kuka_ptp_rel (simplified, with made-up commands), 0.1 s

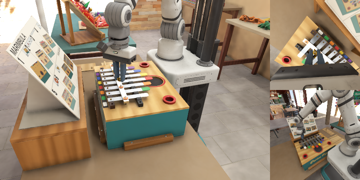R joints -42 23 104 0 52 -2, 440 338 247, 0 0 -100, 70 -71 0, 14. Torso joints 485. Base. Camera 593 983 609, -27 -80 -53, -95 31 1

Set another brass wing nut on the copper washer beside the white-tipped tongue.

PTP_REL {A1 -1.13, A2 1.29, A3 -0.69, A4 -0.07, A5 -0.65, A6 0.85}
GRIP(0.1)
